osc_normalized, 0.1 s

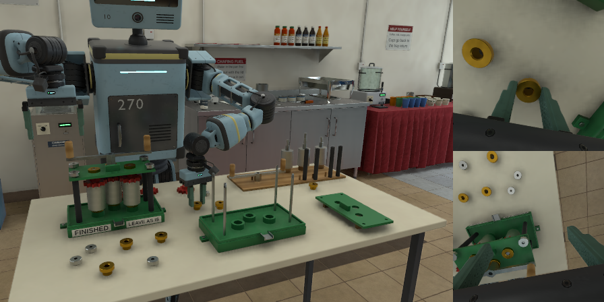R 442 -303 327, 0 1 -100, -1 -100 -1, 110. L 361 113 30, 0 0 -100, 18 -98 0, 34. Base. Camera 1473 -272 540, -88 39 -27, 40 91 1

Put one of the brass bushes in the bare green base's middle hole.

[0.000, 0.000, 0.000, 0.000, 0.000, 0.000, -1.00, 0.041, 0.022, 0.071, 0.000, 0.000, -0.014, 0.56, 0.000, 0.000, 0.000]
